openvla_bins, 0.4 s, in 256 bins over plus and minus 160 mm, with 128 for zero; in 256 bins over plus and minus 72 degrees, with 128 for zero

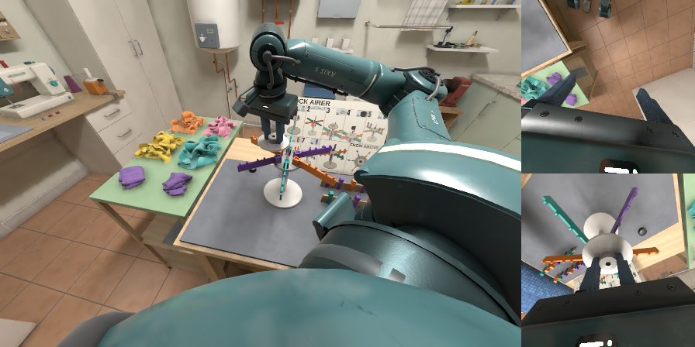R 36 -101 477, 11 59 80, -83 -38 40, 28. L -409 5 48, 0 72 69, -74 47 -48, 110. Base. Head -42 44. Camera 543, 0 -72 -69

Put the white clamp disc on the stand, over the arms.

160 119 147 129 121 121 0 128 128 128 128 128 128 255 128 128 128 128 128
